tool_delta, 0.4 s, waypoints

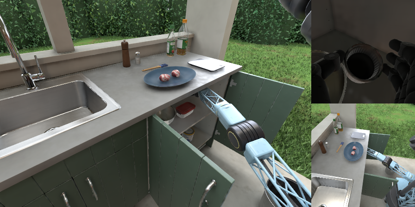R 65 585 1045, -88 31 35, 34 -9 93, 87, tips 0 -49 175, 30 61 178, 0 61 178, -30 53 178. Camera 764, 1 55 84, 100 -1 0

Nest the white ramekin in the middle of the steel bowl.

R511425491531507486486t500511499i500500500m500500500r500486499
